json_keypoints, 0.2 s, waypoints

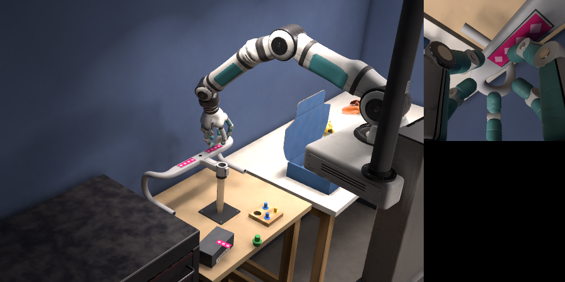R 725 23 253, 4 -34 -94, 98 -18 11, 44, tips 0 -30 147, 34 -11 148, 18 24 147, -18 24 147, -28 -9 146. Base. Camera -636 1321 1251, 65 -60 -47, -66 -75 4
{"arm": {"points": [719.6, 63.6, 365.9, 693.4, 28.7, 249.6, 756.1, 17.4, 256.6], "thumb": [0.0, -30.3, 146.6], "index": [34.3, -11.2, 148.4], "middle": [17.6, 24.1, 146.5], "ring": [-17.9, 24.1, 146.5], "little": [-28.3, -9.0, 146.1]}, "base": [0.0, 0.0, 0.000]}

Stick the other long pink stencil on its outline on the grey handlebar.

{"arm": {"points": [720.2, 62.6, 365.6, 694.0, 27.7, 249.4, 756.5, 16.4, 256.3], "thumb": [0.0, -30.9, 147.0], "index": [28.5, -9.2, 146.9], "middle": [17.5, 24.1, 146.5], "ring": [-17.9, 24.0, 146.6], "little": [-28.4, -9.0, 146.1]}, "base": [0.0, -0.1, 0.000]}
